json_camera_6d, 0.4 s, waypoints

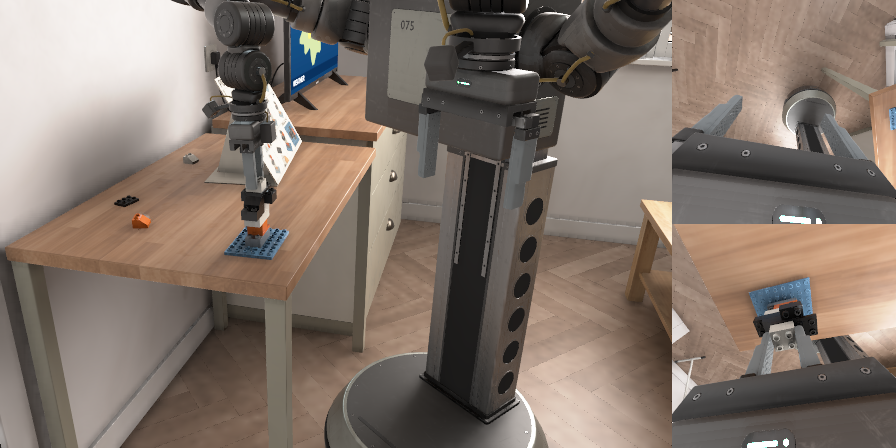R -157 -86 1145, 3 92 39, 19 -39 90, 30. L 143 -48 644, -2 92 40, -62 -32 72, 110. Base. Camera 516, 2 -92 -40
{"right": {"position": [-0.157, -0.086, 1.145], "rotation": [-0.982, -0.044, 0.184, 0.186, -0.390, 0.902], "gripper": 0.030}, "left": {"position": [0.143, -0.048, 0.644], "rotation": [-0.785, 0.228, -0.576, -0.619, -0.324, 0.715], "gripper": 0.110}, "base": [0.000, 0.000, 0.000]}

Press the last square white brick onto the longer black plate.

{"right": {"position": [-0.157, -0.077, 1.148], "rotation": [-0.981, -0.052, 0.188, 0.193, -0.385, 0.903], "gripper": 0.000}, "left": {"position": [0.142, -0.048, 0.643], "rotation": [-0.785, 0.229, -0.576, -0.619, -0.324, 0.715], "gripper": 0.110}, "base": [0.000, 0.000, 0.000]}
